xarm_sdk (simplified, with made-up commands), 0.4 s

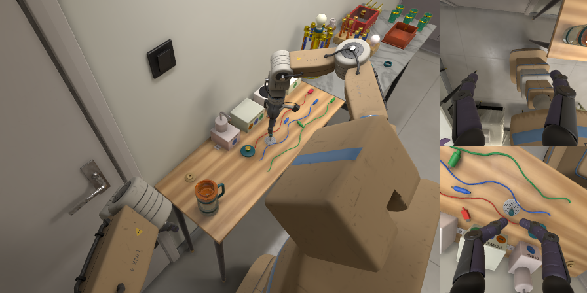R 381 -469 94, 0 0 -100, -26 96 0, 20, tips 0 -18 146, 0 18 147. L 366 183 277, 0 0 -100, 0 -100 0, 126, tips 0 75 146, 0 -74 147. Base. Camera 80 269 985, 37 -49 -79, -83 -56 -5
right.set_servo_cartesian([380.7, -469.4, 94.3, 179.9, 0.1, -164.7])
right.set_gripper_position(133)
right.move_thumb(0.0, -18.4, 145.9)
right.move_index(0.0, 17.9, 146.5)
left.set_servo_cartesian([366.0, 182.9, 276.9, -180.0, 0.1, 0.0])
left.set_gripper_position(850)
left.move_thumb(0.0, 74.6, 146.0)
left.move_index(0.0, -74.0, 146.6)
base.move(0.0, 0.0, 0.0)

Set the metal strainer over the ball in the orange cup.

right.set_servo_cartesian([380.8, -475.5, 89.9, 180.1, 0.2, -164.7])
right.move_thumb(0.0, -17.8, 145.8)
right.move_index(0.0, 18.0, 146.5)
left.set_servo_cartesian([365.8, 182.7, 277.0, -180.0, 0.1, 0.0])
base.move(0.1, 0.1, 0.0)
